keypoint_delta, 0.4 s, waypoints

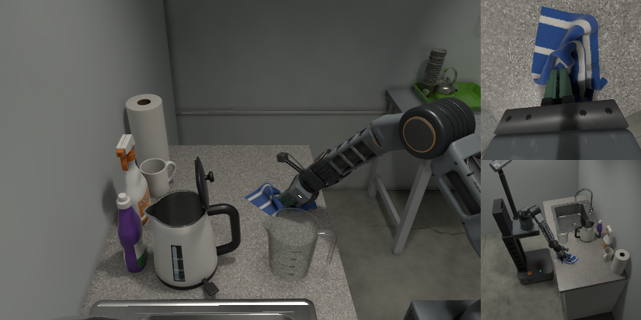R 136 756 840, -52 82 23, 42 0 91, 3. Camera 784, 0 59 81, 100 0 0

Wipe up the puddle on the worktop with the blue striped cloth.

R518507510502499504499499496
